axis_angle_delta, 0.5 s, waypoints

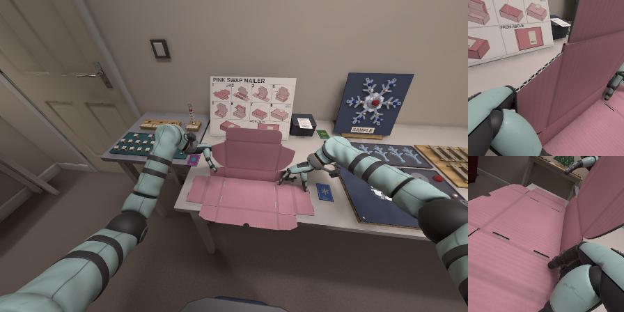R 548 -172 11, -33 8 -94, 22 98 1, 61, tips 12 -12 103, 13 88 104, 5 37 63. L 564 108 96, -47 -63 -62, -88 38 29, 62, tips 13 -2 104, 18 -76 106, 3 -77 106. Base. Camera 178 10 534, 70 8 -71, 10 -99 -2

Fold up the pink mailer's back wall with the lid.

right position: -0.1 -0.2 -0.9; rotation: -0.77 0.58 0.27 0.5; gripper: 4.6; thumb: -0.6 1.5 0.3; index: -0.2 -1.4 0.3; middle: 0.0 0.0 0.0
left position: 1.3 -0.4 0.5; rotation: 0.16 0.38 0.91 7.5; gripper: 6.2; thumb: 0.0 0.0 0.0; index: 0.0 0.0 -0.1; middle: 0.0 0.0 0.0
base: 0.0 0.0 0.0
